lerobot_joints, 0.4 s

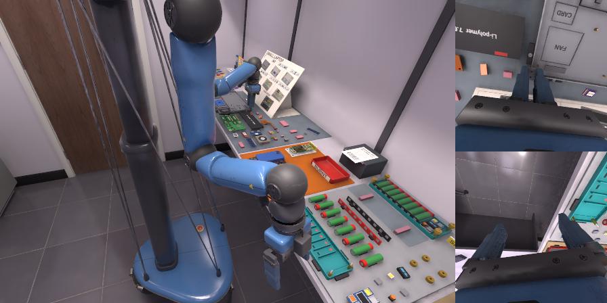R joints 63 -6 124 0 -103 0, 240 -531 89, 12 -23 -97, 89 46 0, 94. L joints 29 9 100 0 -109 -23, 434 415 45, 0 0 -100, -12 99 0, 14. Torso joints 820. Base. Camera 33 -763 602, 18 79 -59, 98 -21 3
{"right_j1.pos": 63.2, "right_j2.pos": -5.8, "right_j3.pos": 123.9, "right_j4.pos": 0.1, "right_j5.pos": -103.4, "right_j6.pos": -0.2, "right_grip.pos": 100, "left_j1.pos": 29.4, "left_j2.pos": 9.1, "left_j3.pos": 99.9, "left_j4.pos": 0.2, "left_j5.pos": -109.0, "left_j6.pos": -22.6, "left_grip.pos": 15, "t1.pos": 820.4, "forward.pos": 0.0, "left.pos": 0.0, "turn_left.pos": 0.0}

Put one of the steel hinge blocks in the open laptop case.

{"right_j1.pos": 63.2, "right_j2.pos": -5.8, "right_j3.pos": 123.8, "right_j4.pos": 0.1, "right_j5.pos": -103.3, "right_j6.pos": -0.2, "right_grip.pos": 100, "left_j1.pos": 31.0, "left_j2.pos": 9.1, "left_j3.pos": 97.9, "left_j4.pos": -0.1, "left_j5.pos": -106.9, "left_j6.pos": -24.2, "left_grip.pos": 11, "t1.pos": 820.4, "forward.pos": 0.1, "left.pos": 0.0, "turn_left.pos": 0.0}
